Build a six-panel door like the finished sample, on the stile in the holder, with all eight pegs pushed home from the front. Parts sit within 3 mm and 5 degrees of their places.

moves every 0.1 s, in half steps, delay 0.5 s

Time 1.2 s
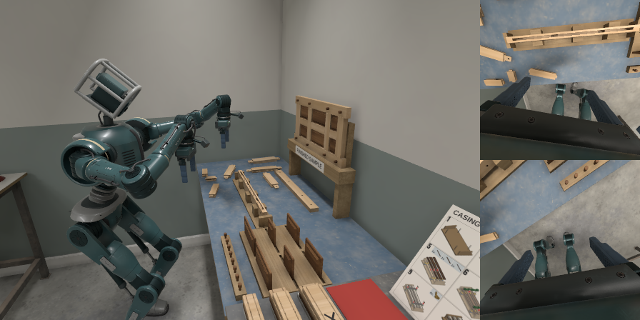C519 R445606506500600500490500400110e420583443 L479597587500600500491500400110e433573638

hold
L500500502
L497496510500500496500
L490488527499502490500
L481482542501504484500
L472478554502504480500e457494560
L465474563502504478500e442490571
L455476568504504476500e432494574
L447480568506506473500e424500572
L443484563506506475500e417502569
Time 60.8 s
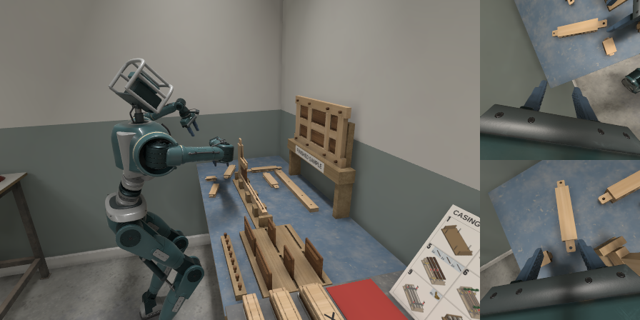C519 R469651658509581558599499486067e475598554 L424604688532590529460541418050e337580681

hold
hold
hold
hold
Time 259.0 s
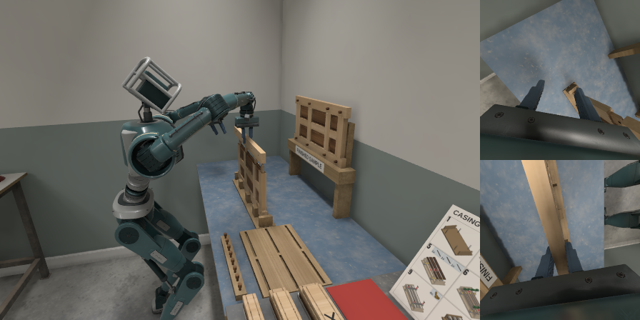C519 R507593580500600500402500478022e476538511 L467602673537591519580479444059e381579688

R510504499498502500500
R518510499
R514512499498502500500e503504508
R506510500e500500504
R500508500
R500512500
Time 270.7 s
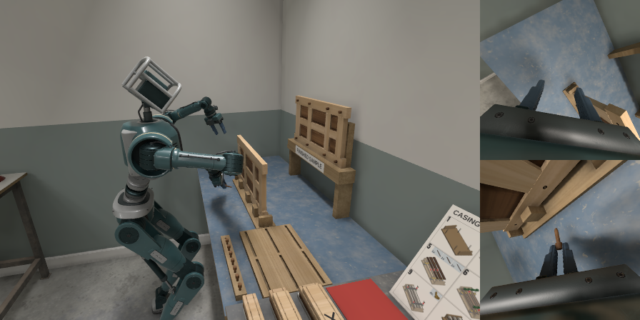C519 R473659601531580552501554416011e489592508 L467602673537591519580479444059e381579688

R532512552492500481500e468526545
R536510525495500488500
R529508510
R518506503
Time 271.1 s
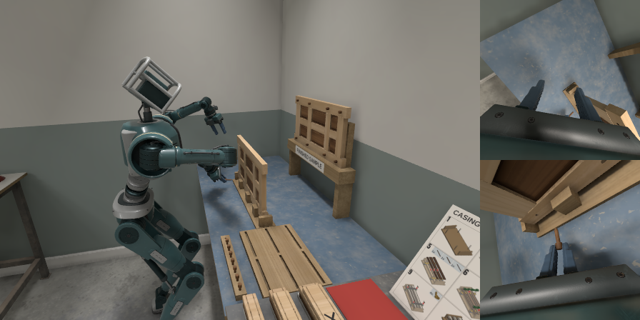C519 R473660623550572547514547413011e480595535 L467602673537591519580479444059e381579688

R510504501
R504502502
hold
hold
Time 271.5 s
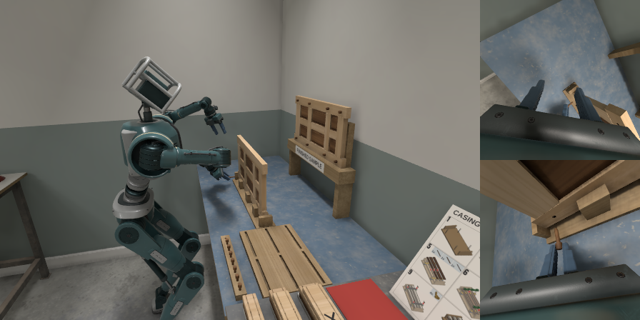C519 R479662631557569545519542411011e476598541 L467602673537591519580479444059e381579688

hold
hold
R510498501
R520494502
R524496502
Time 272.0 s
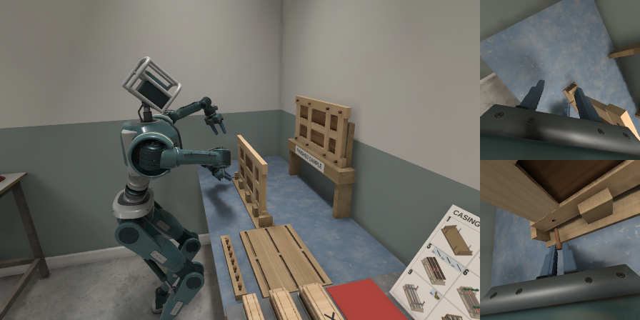C519 R480662631557569545519542411011e476599541 L467602673537591519580479444059e381579688

R520498502
R516500505
R514500503
R510500501
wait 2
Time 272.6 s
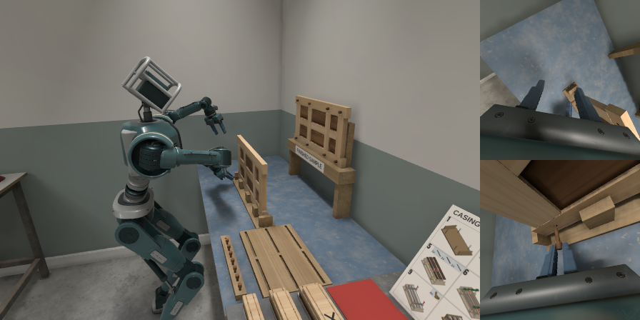C519 R484662632557569545519542411011e477598540 L467602673537591519580479444059e381579688

hold
R518500503e500492504
R533500507
R533500507
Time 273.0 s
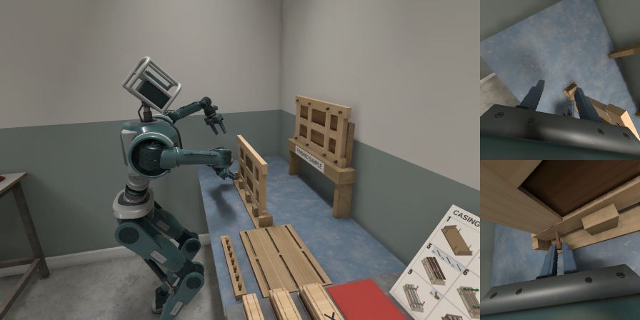C519 R486662632557569545519542411011e477598540 L467602673537591519580479444059e381579688

R518500505
R508500501
hold
hold
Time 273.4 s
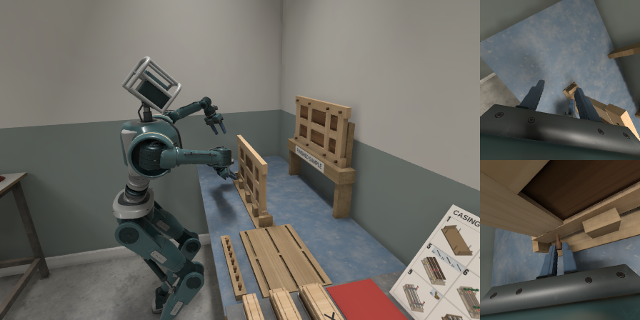C519 R490662633557569545519542411011e477597540 L467602673537591519580479444059e381579688

R502500500500500498514
R502500500500500498511
R500500500
hold
hold
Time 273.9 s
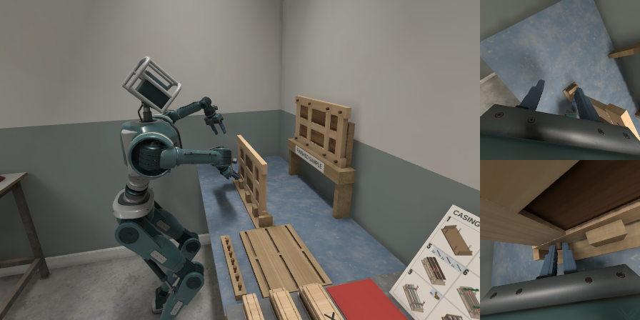C519 R492662633556569545519542411011e477597540 L467602673537591519580479444059e381579688

hold
hold
R475490494500500502500
R453480484502500506513
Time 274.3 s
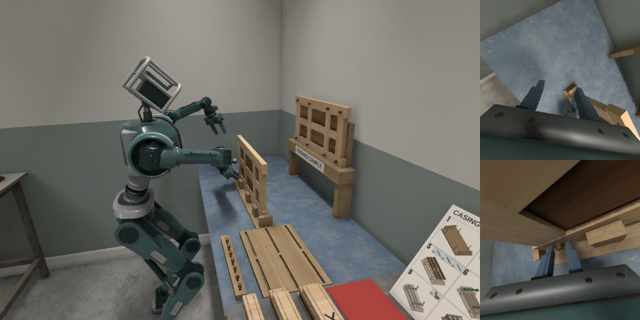C519 R492662633557569545519542411022e477597540 L467602673537591519580479444059e381579688

R454478452505500516500e529486456
R471484418508500525500e547482414
R486488397511502531500e549488390
R493492392509502531500e542494374
R497492390507502532500e532492369
R499494392507500534500e519488368
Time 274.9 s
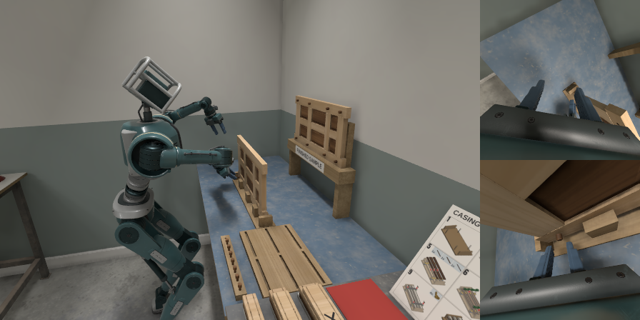C519 R485659629553571546517545412035e480596536 L467602673537591519580479444059e381579688

R499496390507502534500e507486367
R499494390507502534500e495482368
R497494390505502534500e485476369
R499494390503502534500
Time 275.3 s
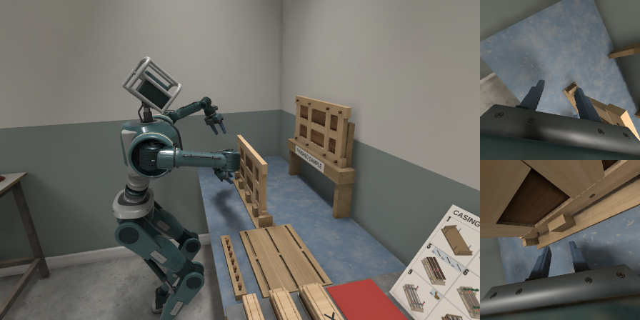C519 R483656607537578550505552415035e488594511 L467602673537591519580479444059e381579688

R499494390501502534500
R499494388501502534500
R497492388501502536500
R499492390499504536500e440478401
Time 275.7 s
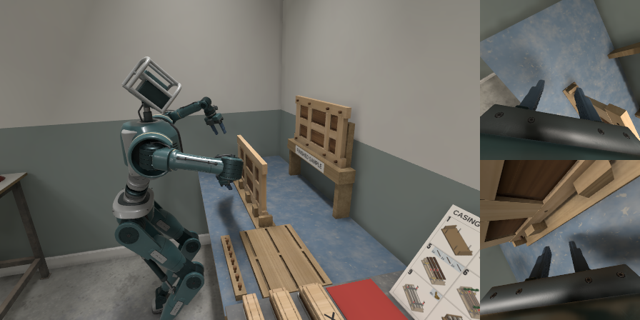C519 R482655584519582554491556418035e488590483 L467602673537591519580479444059e381579688

R499492390499504534500e437482415
R499492388497502534500e433490421
R497492388497502534500
R497490388497502534500
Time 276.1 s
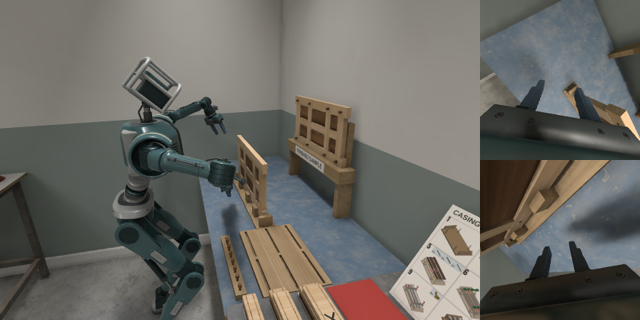C519 R482653560499584554476552418035e479585459 L467602673537591519580479444059e381579688

R499490390495502535500
R499490388493502535500
R499490386493500535500
R499490386493500533500
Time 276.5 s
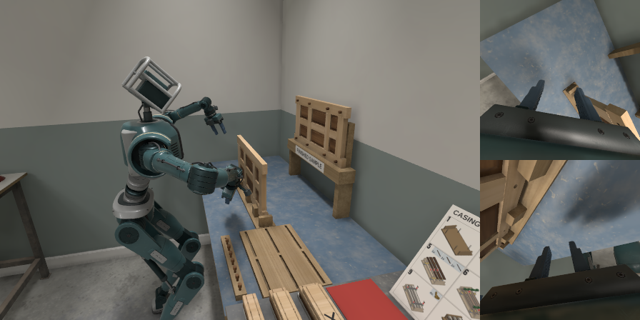C519 R482651537480582553462543418035e465583442 L467602673537591519580479444059e381579688

R501492386491500533500
R501492386489500533500
R499494386489500533500
R499498392488500531500
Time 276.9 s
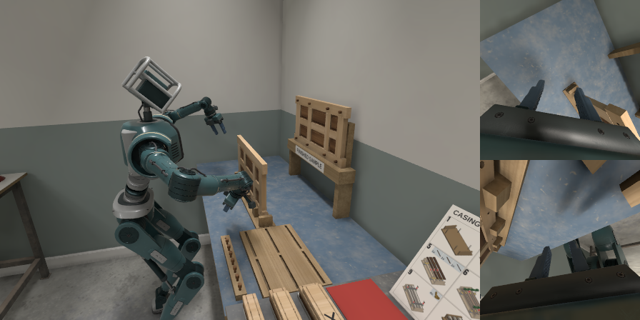C519 R481649511459577550451528417035e454583434 L467602673537591519580479444059e381579688

R500514420490500525500e512498505
R498530454491500519500
R501528482
R500520494
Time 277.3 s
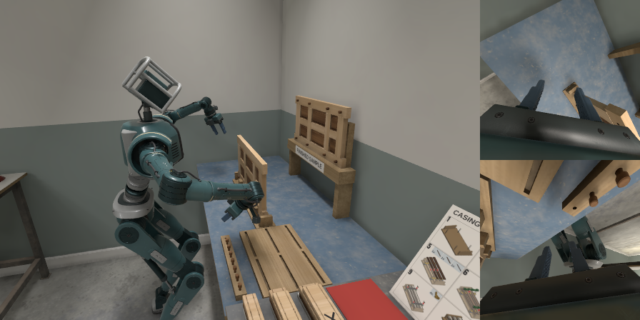C519 R481647491445570545447512416035e450583431 L467602673537591519580479444059e381579688

R502510498
R500506500
R500502500
hold
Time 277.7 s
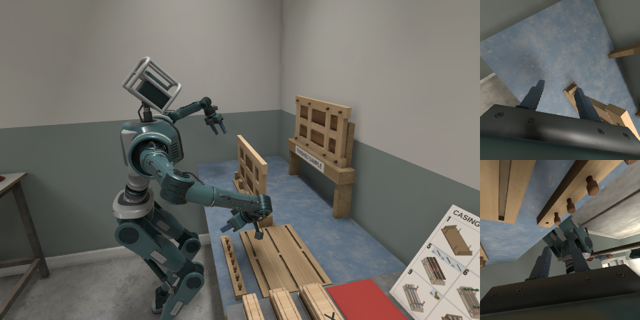C519 R481651479436564542446500416035e452584433 L467602673537591519580479444059e381579688

hold
R498512498500498502500
R498526498
R498540500
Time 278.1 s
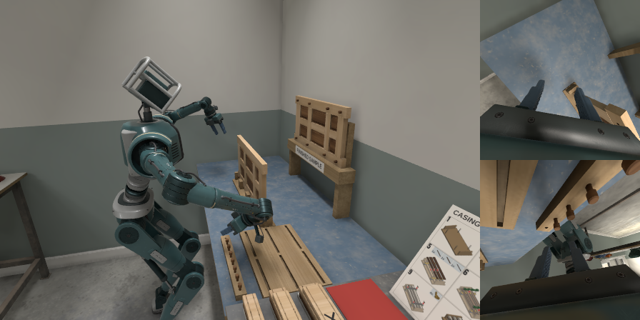C519 R481653479436564542446500416035e453584433 L467602673537591519580479444059e381579688

R500544500498500502489
R500536500
R500522500
R500510500
hold
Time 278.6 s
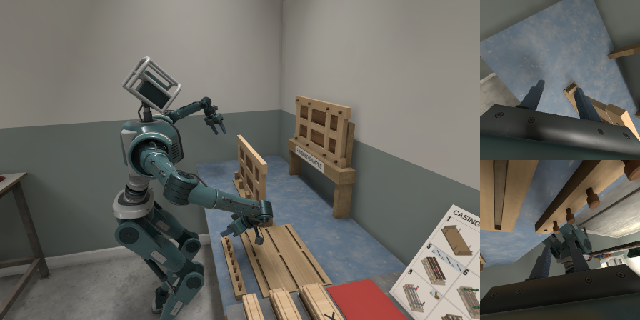C519 R480656479435563541446500416035e455586434 L467602673537591519580479444059e381579688

hold
R500500500500500498476
hold
hold
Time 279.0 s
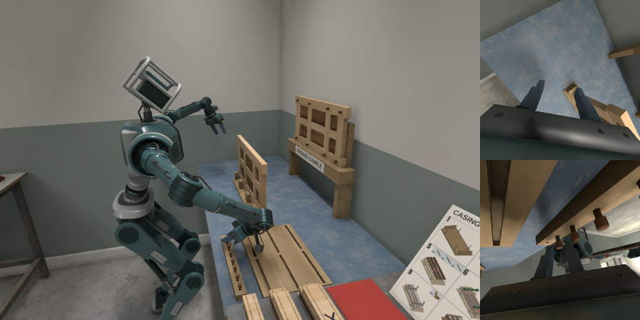C519 R480663479434563541447499415024e457587436 L467602673537591519580479444059e381579688

hold
R500498500
R500486500
R500472500
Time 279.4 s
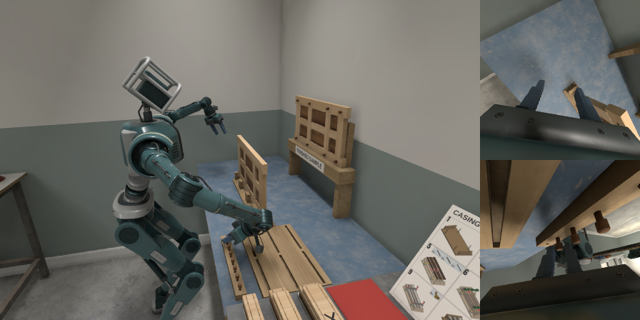C519 R480663479434564541447499415012e456587435 L467602673537591519580479444059e381579688

R500458500
R500450500
R500460500
R500476500
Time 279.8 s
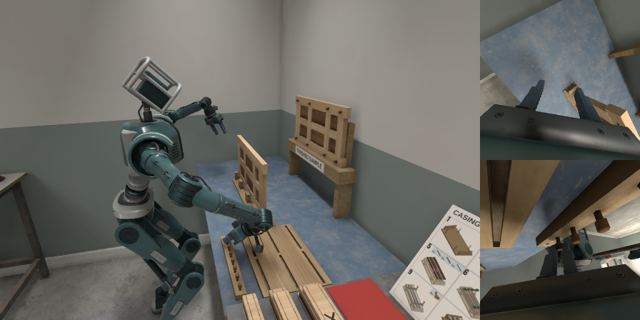C519 R480662479435564541446499416011e456587435 L467602673537591519580479444059e381579688

R498490500
hold
hold
hold
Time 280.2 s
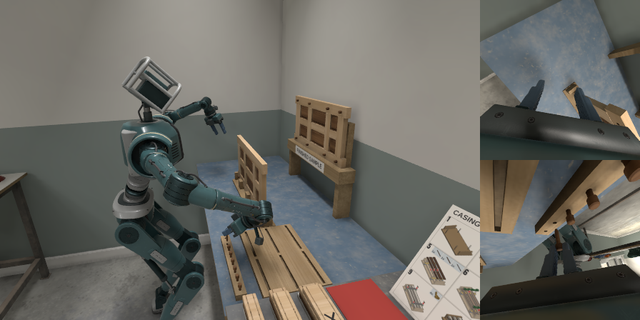C519 R480653479435564541446499416011e453585433 L467602673537591519580479444059e381579688

R500498504502500496500
R501498512503498490500
R502500530503498484500
R500504552504498476500
R500508572506496469500
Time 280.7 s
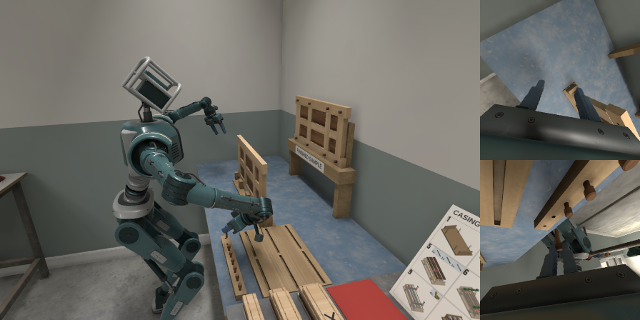C519 R480652479435564541446499416011e452584433 L467602673537591519580479444059e381579688

R499510584505494463500
R501510590503494462500e506492502
R501510590503494462500
R501510592503492462500
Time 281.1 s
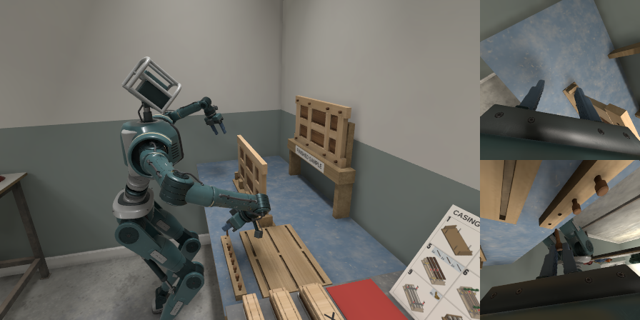C519 R480652485442570541448507415011e450584431 L467602673537591519580479444059e381579688

R499510590501492462500
R501508588501492462500
R501508588499492462500
R501508586497490462500
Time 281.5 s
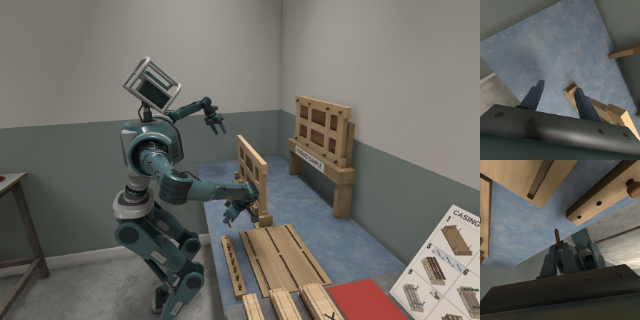C519 R480654504460582541456522413011e451583432 L467602673537591519580479444059e381579688

R501508586495490462500e562496551
R501508586495490462500e567496563
R501506586493490462500e570504575
R501506586493490462500e569510589
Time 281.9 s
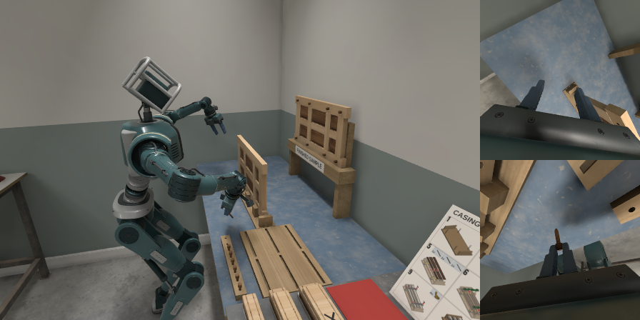C519 R480656522481590539470532410011e459583437 L467602673537591519580479444059e381579688

R503506586491490463500e569510603
R503504586491490463500
R501504586489490463500
R501502588487492465500
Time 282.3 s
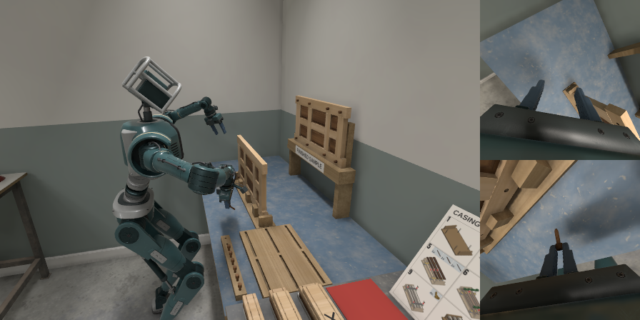C519 R480658541504594534486534407011e473583450 L467602673537591519580479444059e381579688

R501504588485492465500e532512642
R501504588483490465500e518506645
R499504588483490465500e504502644
R501504588481492467500
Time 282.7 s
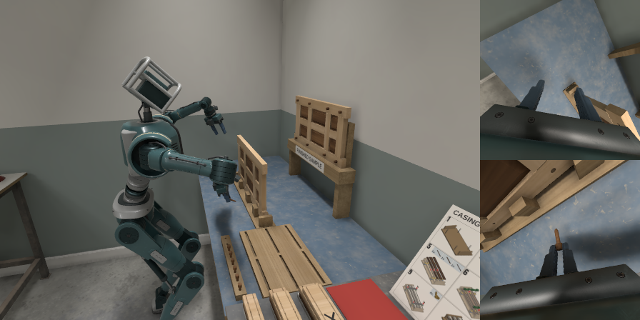C519 R481659559526592529502529404011e486586474 L467602673537591519580479444059e381579688

R507504584481492469500
R519506565484494475500
R529510542488496481500
R532510521
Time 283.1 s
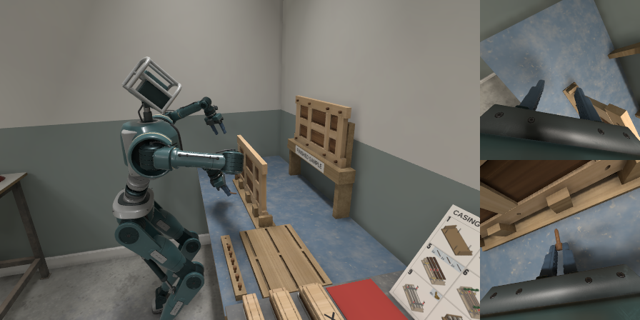C519 R481660577547586521514516402011e490588504 L467602673537591519580479444059e381579688

R525508510500498496500
R516506505
R510504501500500500500
hold
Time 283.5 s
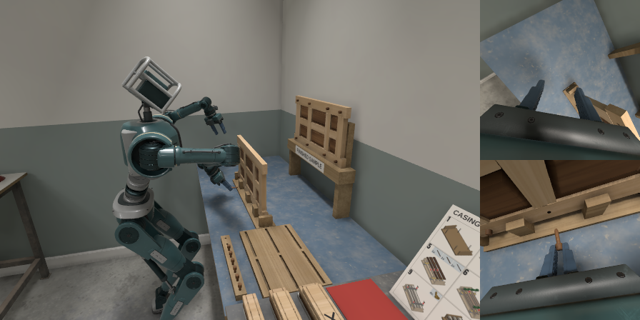C519 R484661591562577513520501402011e486590524 L467602673537591519580479444059e381579688

hold
hold
hold
hold
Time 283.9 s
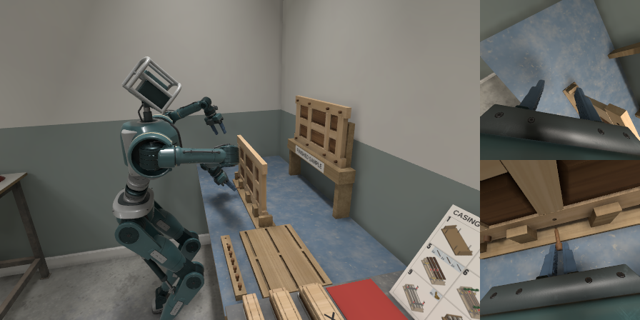C519 R488663593563576513521500402011e486591524 L467602673537591519580479444059e381579688

R510496501e502488500
R522494504498498500500
R524496504
R520498504
R516500505
R516500503
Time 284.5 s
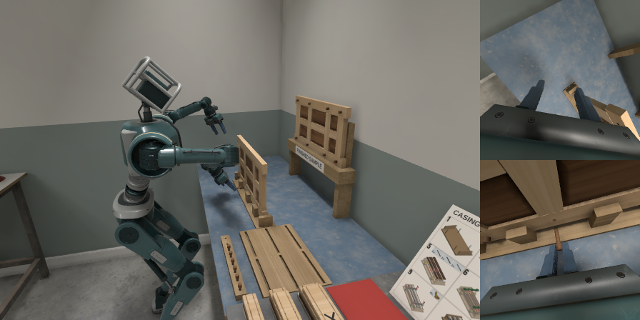C519 R490662593563576513521500402011e486590524 L467602673537591519580479444059e381579688

R510500501
hold
hold
hold
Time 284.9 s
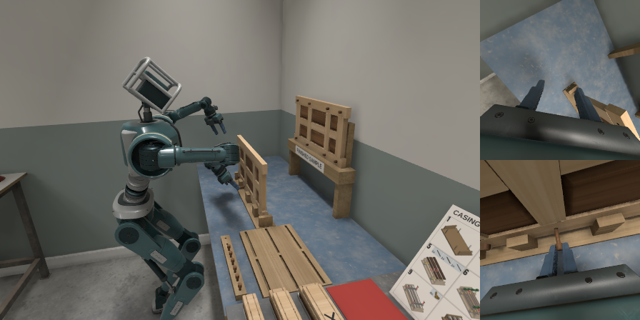C519 R494662594563576513521499402011e486589524 L467602673537591519580479444059e381579688

R516498505
R533498507
R533500507
R520500504
R508500501
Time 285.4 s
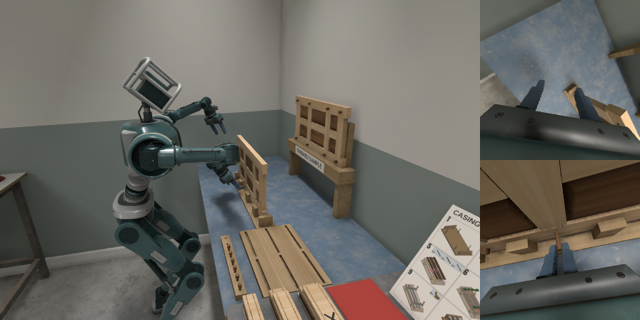C519 R495662594563577513521499402011e486589523 L467602673537591519580479444059e381579688

hold
hold
R504500500500500500514
R502500500500500500511
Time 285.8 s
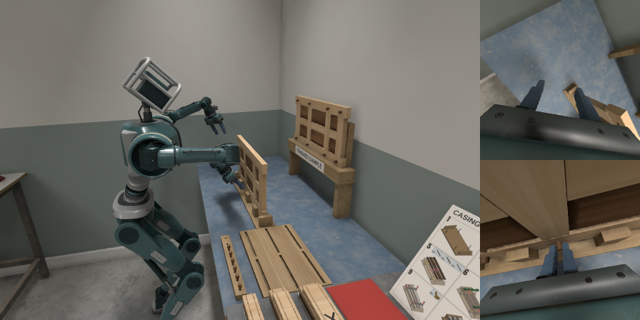C519 R500662595563577513521499402011e486589523 L467602673537591519580479444059e381579688

hold
hold
R502500500
hold
